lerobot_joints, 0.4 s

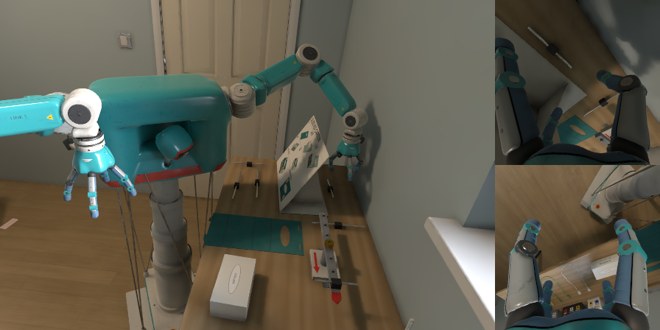R joints 90 65 -61 127 109 -95 4, 337 -199 331, -1 0 -100, 20 98 0, 126, tips 0 -73 123, 72 0 123, 0 72 123, -72 0 123. L joints 64 125 -105 102 -68 52 43, 188 673 159, 0 0 -100, 44 90 0, 76, tips 0 45 123, 96 0 109, 0 -45 123, -96 0 109. Torso joints 461. Base. Camera 1049 -148 780, -79 37 -49, 39 92 5
{"right_j1.pos": 89.6, "right_j2.pos": 65.5, "right_j3.pos": -61.4, "right_j4.pos": 126.6, "right_j5.pos": 109.4, "right_j6.pos": -95.3, "right_j7.pos": 4.0, "right_grip.pos": 100, "right_thumb_x.pos": 0.0, "right_thumb_y.pos": -72.6, "right_thumb_z.pos": 123.2, "right_index_x.pos": 72.4, "right_index_y.pos": 0.0, "right_index_z.pos": 123.3, "right_middle_x.pos": 0.0, "right_middle_y.pos": 72.4, "right_middle_z.pos": 123.3, "right_ring_x.pos": -72.4, "right_ring_y.pos": 0.0, "right_ring_z.pos": 123.3, "left_j1.pos": 63.6, "left_j2.pos": 124.8, "left_j3.pos": -105.5, "left_j4.pos": 101.8, "left_j5.pos": -67.8, "left_j6.pos": 51.8, "left_j7.pos": 43.1, "left_grip.pos": 60, "left_thumb_x.pos": 0.0, "left_thumb_y.pos": 44.8, "left_thumb_z.pos": 123.2, "left_index_x.pos": 96.0, "left_index_y.pos": 0.0, "left_index_z.pos": 108.5, "left_middle_x.pos": 0.0, "left_middle_y.pos": -44.9, "left_middle_z.pos": 122.8, "left_ring_x.pos": -96.1, "left_ring_y.pos": 0.0, "left_ring_z.pos": 108.7, "t1.pos": 461.1, "forward.pos": 0.0, "left.pos": 0.0, "turn_left.pos": 0.0}

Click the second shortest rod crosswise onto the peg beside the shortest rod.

{"right_j1.pos": 89.7, "right_j2.pos": 65.5, "right_j3.pos": -61.3, "right_j4.pos": 126.6, "right_j5.pos": 109.4, "right_j6.pos": -95.4, "right_j7.pos": 3.9, "right_grip.pos": 100, "right_thumb_x.pos": 0.0, "right_thumb_y.pos": -72.5, "right_thumb_z.pos": 123.2, "right_index_x.pos": 72.3, "right_index_y.pos": 0.0, "right_index_z.pos": 123.3, "right_middle_x.pos": 0.0, "right_middle_y.pos": 72.3, "right_middle_z.pos": 123.3, "right_ring_x.pos": -72.3, "right_ring_y.pos": 0.0, "right_ring_z.pos": 123.3, "left_j1.pos": 62.9, "left_j2.pos": 122.1, "left_j3.pos": -121.1, "left_j4.pos": 94.0, "left_j5.pos": -56.8, "left_j6.pos": 39.8, "left_j7.pos": 25.9, "left_grip.pos": 61, "left_thumb_x.pos": 0.0, "left_thumb_y.pos": 45.0, "left_thumb_z.pos": 123.2, "left_index_x.pos": 95.8, "left_index_y.pos": 0.0, "left_index_z.pos": 108.9, "left_middle_x.pos": 0.0, "left_middle_y.pos": -45.3, "left_middle_z.pos": 122.9, "left_ring_x.pos": -96.4, "left_ring_y.pos": 0.0, "left_ring_z.pos": 108.3, "t1.pos": 460.7, "forward.pos": 0.0, "left.pos": 0.0, "turn_left.pos": 0.0}
